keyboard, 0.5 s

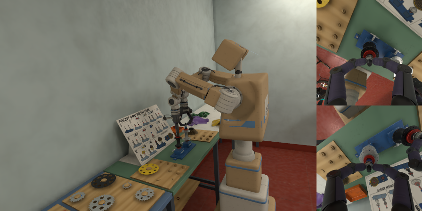R 152 454 1360, 0 100 0, -91 0 -42, 14, tips 0 -16 129, 0 14 131. L 81 474 1252, 1 100 0, -1 0 100, 13, tips 0 15 129, 0 -14 130. Base. Camera 1426, -2 20 98, 99 11 0

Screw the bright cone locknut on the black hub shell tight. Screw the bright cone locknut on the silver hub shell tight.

R> f1 w1 e25 z11 thumb 0 -16 6 index 0 24 11 L> w2 e25 z14 thumb 0 19 7 index 0 -26 11
